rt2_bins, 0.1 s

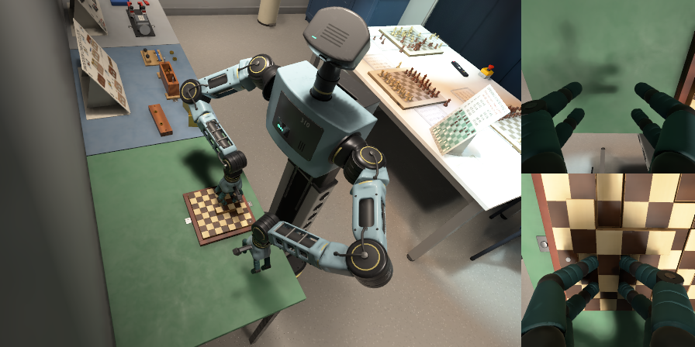R 251 -98 46, 0 1 -100, 98 -21 0, 21, tips 19 -17 131, 19 19 130, -19 19 131, -19 -18 131. L 332 182 91, 0 0 -100, -22 -98 0, 60, tips 19 38 131, 19 -38 131, -19 -38 131, -19 38 131. Base. Camera 737 450 1101, -49 -42 -76, -79 59 18

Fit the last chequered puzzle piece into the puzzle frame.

0 128 128 127 128 129 128 242 128 128 128 128 128 128 128 128 128 128 128 128 128 128 128 128 128 128 118 128 128 128 128 128 128 128 128 128 128 128 128 128 128 128
